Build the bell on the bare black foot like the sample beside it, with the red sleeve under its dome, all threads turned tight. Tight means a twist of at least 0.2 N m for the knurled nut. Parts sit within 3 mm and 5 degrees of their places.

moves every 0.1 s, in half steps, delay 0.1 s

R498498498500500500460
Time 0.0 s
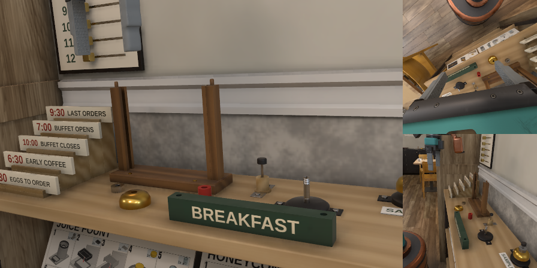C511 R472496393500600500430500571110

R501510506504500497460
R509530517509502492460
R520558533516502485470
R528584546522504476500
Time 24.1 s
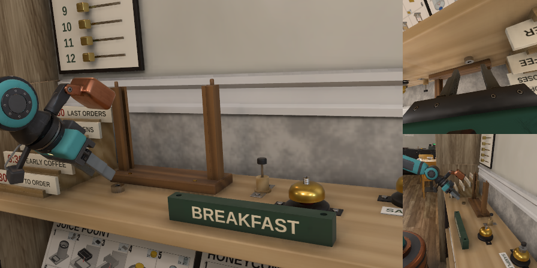C511 R452553448546569556423500564049

R518524521502498500500
R526538534
R531544537
R526540534
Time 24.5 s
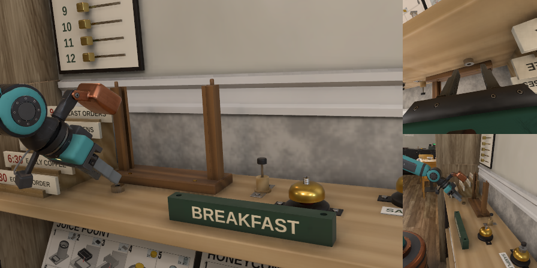C511 R454557451546569557422500563049

R521532525
R513518514
hold
hold
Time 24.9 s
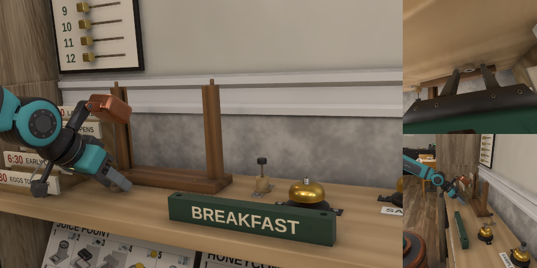C511 R458562455546568557422500563049

R500498500500500500460
R500498500500500500460
R498498500500500500464
hold
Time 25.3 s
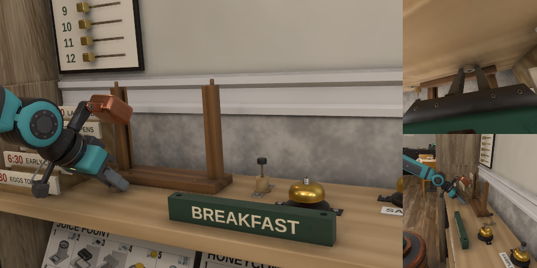C511 R458562455546568557422500563026

hold
hold
R507474495
R519450491
R549428477500504500500
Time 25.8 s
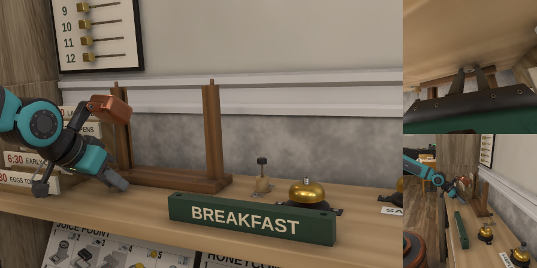C511 R458562455546569557422500563025

R579422464500510500500
R605426453500516500500
R621434446500522498500
R630444443500524498500
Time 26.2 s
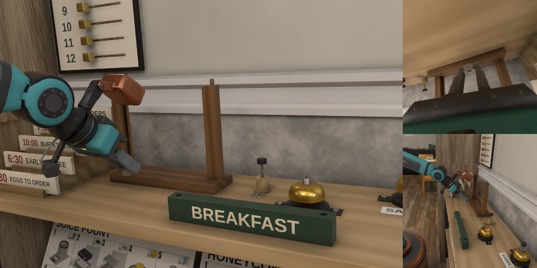C511 R467552451547569555424499566025

R633452438500526498500
R637458437500528498500
R639462435500530498500
R639466435500530498500
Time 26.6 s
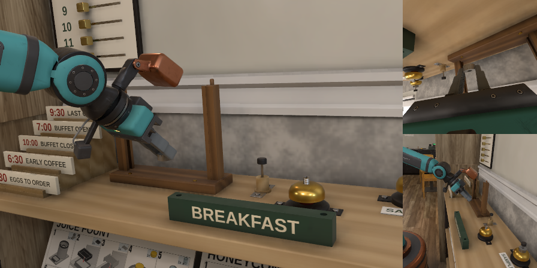C511 R487544442554569549433499574025

R639470435500530498500
R639474435500530498500
R639478435500530498500
R639482435500528498500
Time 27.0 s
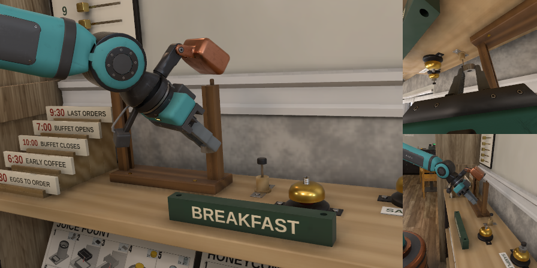C511 R508539432561569540445499584025

R639488435498526498500
R639498437498526498500
R634510440498522498500
R609528450500518498500
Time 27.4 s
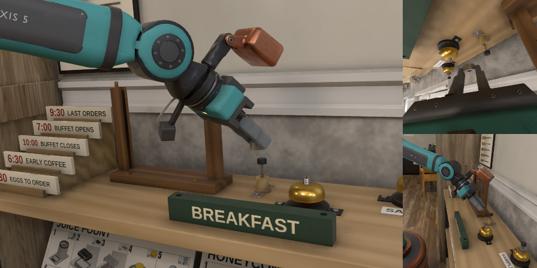C511 R529537422566569531457500590025

R579540462
R545544478
R520538488
R508528497
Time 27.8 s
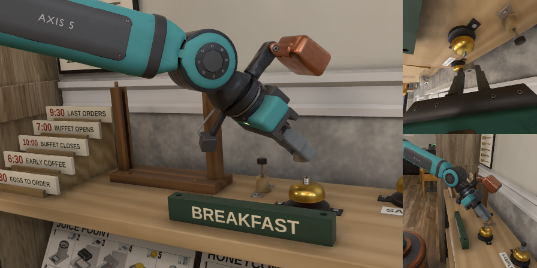C511 R543542415568569526464500593025

R500518498
R498508500
R498504500
hold
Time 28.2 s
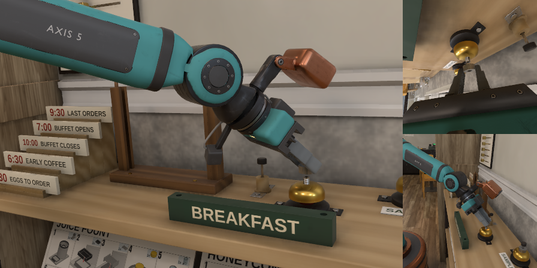C511 R545546415568568526465500594025

hold
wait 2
R496500499
R496504501
R494508499
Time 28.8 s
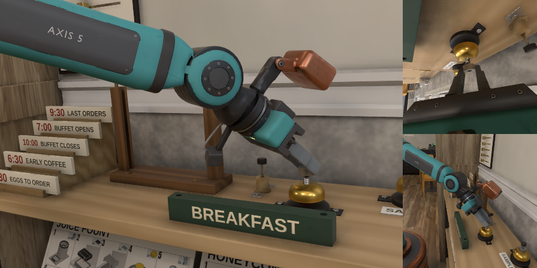C511 R545547415568568526465500594025

R494506499
R493504497
R495500497
R500500498
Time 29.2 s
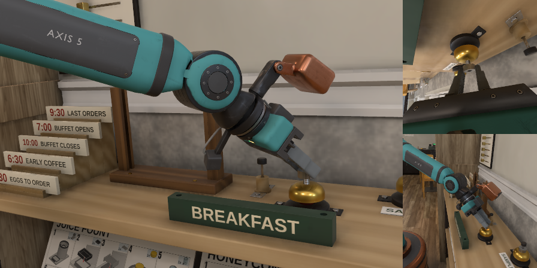C511 R544548415568568526465500594025

R500504500
R498506500
R496506501
hold
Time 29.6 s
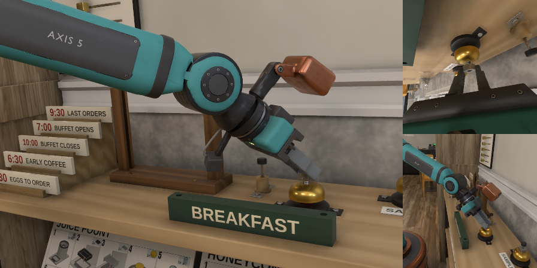C511 R544549415568568526465500594025

hold
R498496500
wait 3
R498498500500500500511
hold
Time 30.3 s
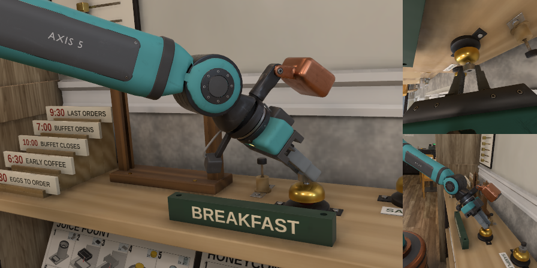C511 R544550415568568526465500594029

hold
R496498499497500507500
R496500499493500517500
R496502499489500528500
R496504499486500537500
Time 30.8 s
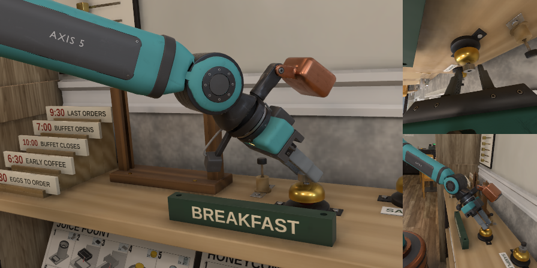C511 R544550415567570525465500594036

R496504499485500541500
R496502499483500544500
R496500499483500544500
R496500499483500544500
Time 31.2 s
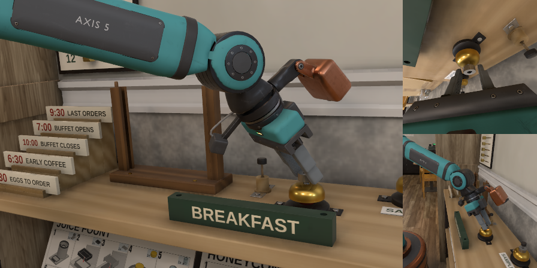C511 R544551415551584519465500593036

R496500499483500544500
R493498497483500544500
R494500499481500544500
R494498499481500544500
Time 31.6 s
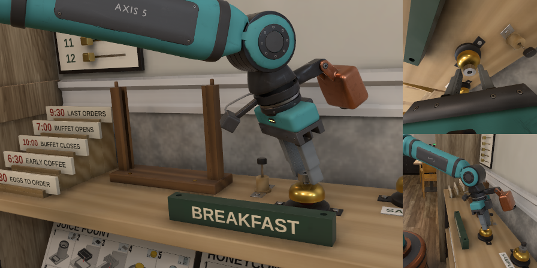C511 R544551415530595512465500594036

R494498499483500542500
R494498499485498539500
R494496499487470529500
R496498499491430518500
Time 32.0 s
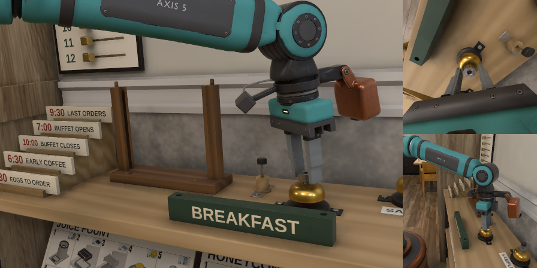C511 R543551414508600503464500593036

R496498499495392507500
R498496498498370502500
R498496498500362500500
R498496500500358500500
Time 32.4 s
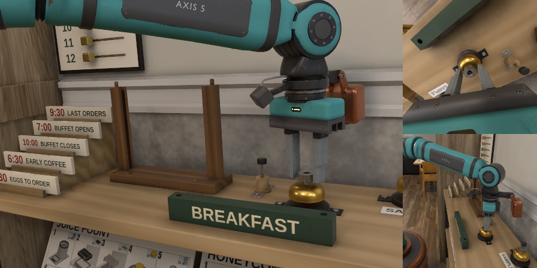C511 R543552414500600500428500569036

R498498500500358500500
R496498501500358500500
R498498500500358500500
R498496500502358502500
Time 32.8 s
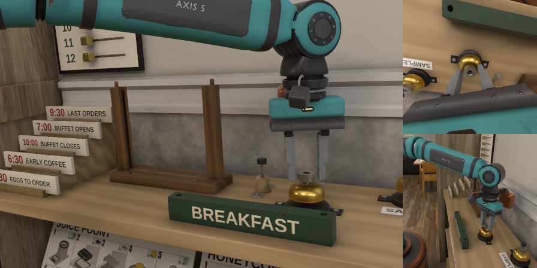C511 R543552414500600500400500502036

R498496500502358502500
R498496500500360502500
R498498498500388500500
R498498498500428500500
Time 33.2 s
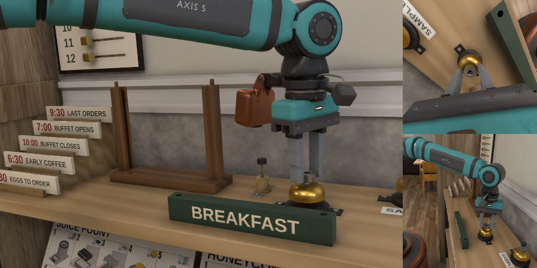C511 R543551414499600500425500433036

hold
hold
hold
R496496501
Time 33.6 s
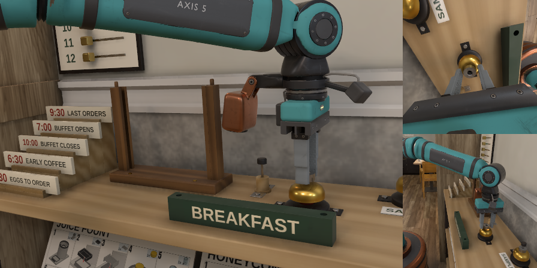C511 R543552414499600500450500414036

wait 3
R496496501
hold
hold
R498494500500544498464
R498494500499588496500
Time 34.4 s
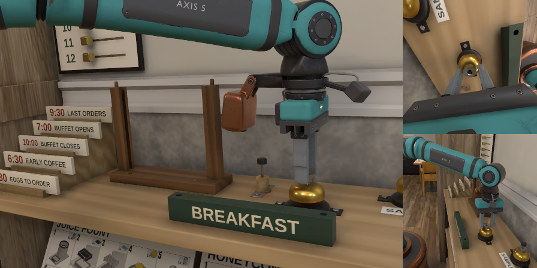C511 R542551414499600500450500414036

R498494500499628496500
R498494500500644498500
R498494500500650498500
R498494500500652498500
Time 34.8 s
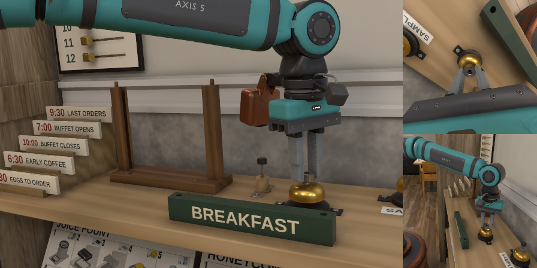C511 R543551414500600500409500459026

R496494501500652498500
R496494501500650498500
R496494501500650498500
R496494499500650498500
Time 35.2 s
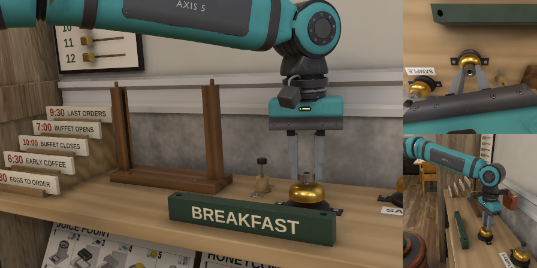C511 R543551415500600500407500537026

R496494499500652498500
R496494499500652498500
R496494501500652498500
R494494501500652500500
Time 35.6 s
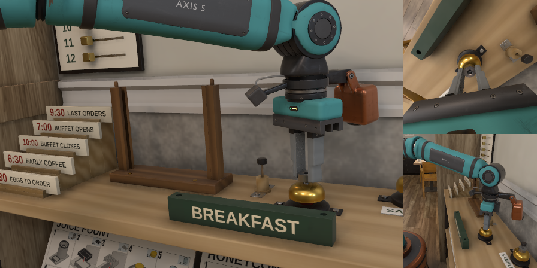C511 R543551414500600500462500592026

R494494501500652500500
R494494501500650500500
R494494501500650500500
R494494501500650500500
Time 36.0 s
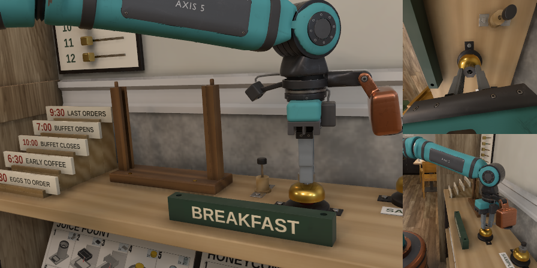C511 R543551414501600500540500592026

R494494503500652500500
R494494503500652500500
R494494503500652500500
R494494503502650500500
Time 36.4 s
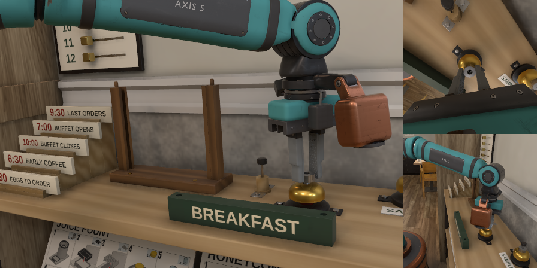C511 R543552414501600500593500536026

R496494503502650500500
R496494503502650500500
R496494503502652500500
R496494503502644500500
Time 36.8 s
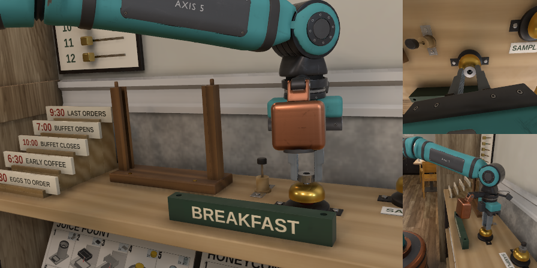C511 R543552414500600499591499458026

R496494503502608500500
hold
hold
hold
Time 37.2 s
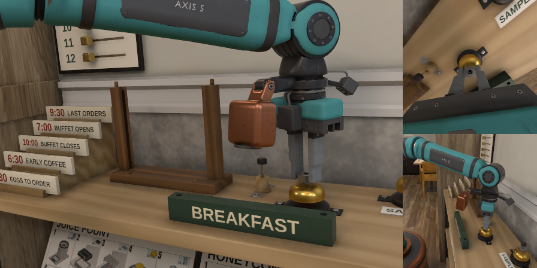C511 R543552414500600500555500417026

hold
hold
R498496500500500500500
hold
hold
hold
R498498500500500500500
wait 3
R498496500500492500510
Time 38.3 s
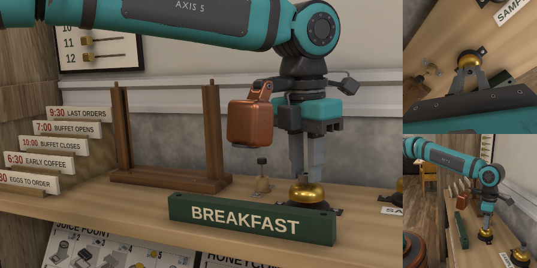C511 R543552414500600500553500415026

R498496500500458500509
R498494502500416500500
R496494503500378500500
R496494503500356500500
